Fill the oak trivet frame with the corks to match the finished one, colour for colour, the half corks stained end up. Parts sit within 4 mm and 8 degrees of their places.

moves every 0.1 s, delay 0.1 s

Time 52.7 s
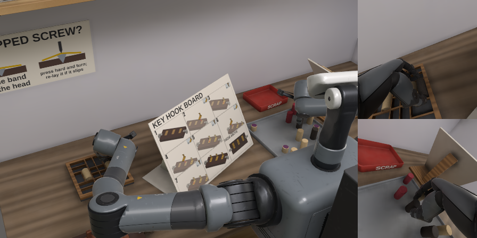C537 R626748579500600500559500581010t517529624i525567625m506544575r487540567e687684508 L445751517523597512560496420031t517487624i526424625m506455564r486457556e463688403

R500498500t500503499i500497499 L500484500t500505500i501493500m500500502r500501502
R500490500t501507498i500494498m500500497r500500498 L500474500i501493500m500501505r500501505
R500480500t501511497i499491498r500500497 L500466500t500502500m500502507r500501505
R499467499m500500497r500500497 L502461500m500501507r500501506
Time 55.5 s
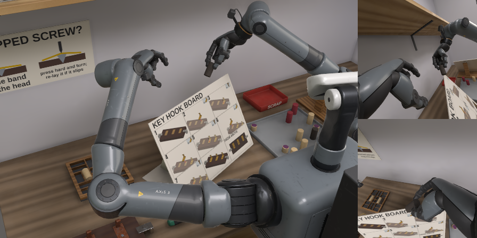C537 R526672553459573445453535581008t516531623i525565624m506545563r487542557e628677531 L489665531551576541480556420039t517492624i527416625m506456575r487460566e463681414

R462502483497490508500 L520501510507509500500e501510517
R474506486498494505500 L516506508505505500500
R485507489 L512506506
R494504493500500501500 L507504503
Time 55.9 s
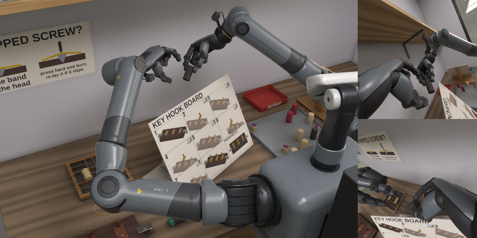C537 R511673546460567437440533573008t516531623i525565624m506545563r487542557e620679530 L496666535555572542472563428039t517492624i527416625m506456575r487460566e463684419

hold
hold
hold
L507508506499499499500
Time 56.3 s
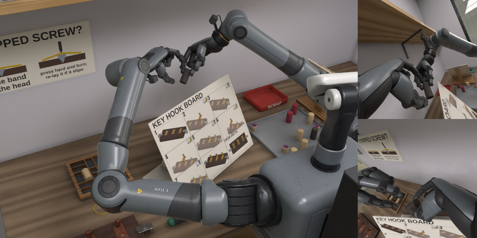C537 R510673545460567437440533573008t516531623i525565624m506545563r487542557e620679530 L498666536555572542472563428039t517492624i527416625m506456575r487460566e463684419

R500500500 L513516512498497498500
L515517513498497498500
L512514510t500499500i500502500
L507509506t500497500i500504500
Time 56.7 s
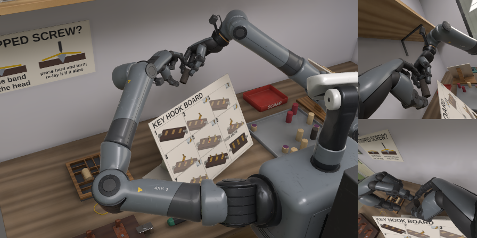C537 R510673545460567437440533573008t516531623i525565624m506545563r487542557e620679530 L503673540555572542476562425039t517491624i527416625m506456575r487460566e463686421

L504505502
Lt500497500i500504500
Lt500497500i500505500
Li500505500
